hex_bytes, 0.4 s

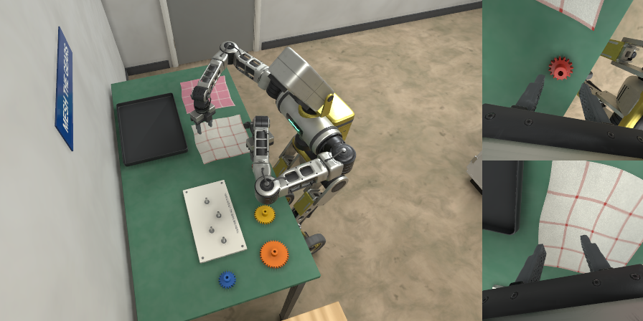R -176 1156 1056, 0 100 0, 71 0 71, 56. L 75 1172 901, 0 100 0, 89 0 46, 56. Base. Camera 1259, 0 80 60, 100 0 0

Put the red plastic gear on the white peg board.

8008008008008008007CC7FD7DDA5D8008008007D8800800800
